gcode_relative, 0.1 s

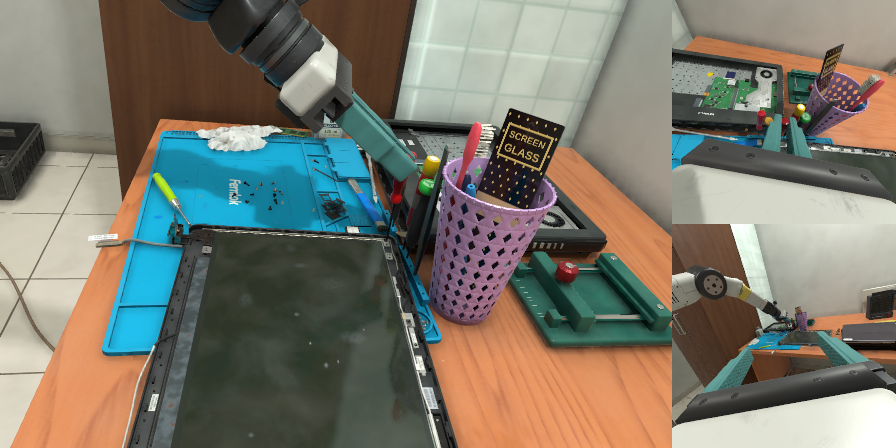R 562 -24 256, 30 95 -7, 95 -30 1, 110. L 805 686 112, 62 47 -62, 61 -79 1, 11. Camera 1041 243 343, -48 69 -54, 77 62 12

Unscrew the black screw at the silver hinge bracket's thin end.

T1 G91 G1 X0.0 Y0.1 Z0.0
T2 G91 G1 X-0.4 Y0.4 Z-0.1 A-0.1 B0.0 C4.2 S0.0
